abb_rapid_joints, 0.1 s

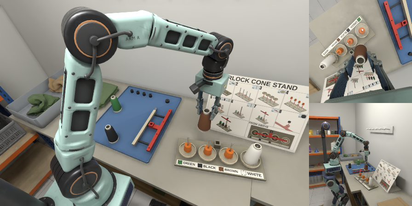R joints 30 23 -15 94 7 64 -25, 400 -329 243, 0 1 -100, 38 93 1, 43. Torso joints 352. Base. Camera -94 -318 757, 67 29 -68, 29 -95 -11
MoveAbsJ [30.2,22.6,-15.0,94.3,6.7,64.1,-24.8], vmax, fine, tool0;
g_MoveTo 43.1;
Set_torso [351.9];
Set_base [0.0,0.0,0.0];

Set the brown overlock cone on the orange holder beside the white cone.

MoveAbsJ [35.2,25.3,-16.5,89.4,7.7,66.3,-28.6], vmax, fine, tool0;
g_MoveTo 37.5;
